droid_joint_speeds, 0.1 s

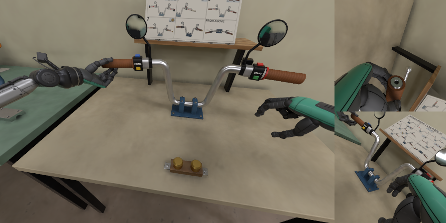R joints 94 126 -79 140 110 -23 -15, 422 -336 180, 43 16 -89, 83 32 46, 54, tips 15 12 124, 23 81 125, 6 81 125, -10 41 66, -22 40 59. L joints 85 55 -67 90 95 -24 141, 724 166 251, 57 -75 32, -50 0 87, 27, tips 17 -24 124, 25 -67 125, 7 -66 125, -10 -43 56, -22 -42 51. Torso joints 159. Base. Head -6 26. Camera 195 -5 428, 77 -9 -64, -10 -99 3

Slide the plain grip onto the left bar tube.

[0.00, 0.02, 0.02, 0.02, -0.01, 0.00, 0.02, 0.45, 0.000, 0.000, 0.000, 0.000, 0.000, 0.000, 0.000, 0.000, 0.000, 0.000, 0.000, 0.000, 0.000, 0.000, 0.000, -0.25, 0.26, 0.33, -0.06, 0.63, -0.06, -0.72, 0.87, 0.000, 0.000, 0.000, 0.000, 0.000, 0.000, 0.000, 0.000, 0.000, 0.000, 0.000, 0.000, 0.000, 0.000, 0.000, 0.000, 0.000, 0.000, 0.00, 0.00, 0.00]
